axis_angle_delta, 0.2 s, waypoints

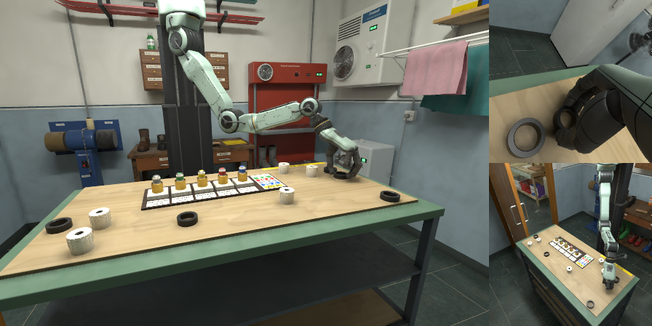R 585 475 33, 0 0 -100, 85 53 0, 42, tips 20 25 148, 31 86 150, 8 87 150, -13 49 75. Base. Camera 1236 -121 300, -91 31 -27, 32 95 -2

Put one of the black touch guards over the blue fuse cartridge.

position: -0.1 -0.3 2.5; rotation: 0.78 -0.61 0.08 0.1; gripper: 2.7; thumb: 0.1 1.2 -0.2; index: -0.1 -0.6 -0.1; middle: 0.0 -0.6 -0.2; ring: 0.0 0.0 -0.3
base: 0.0 0.0 0.0
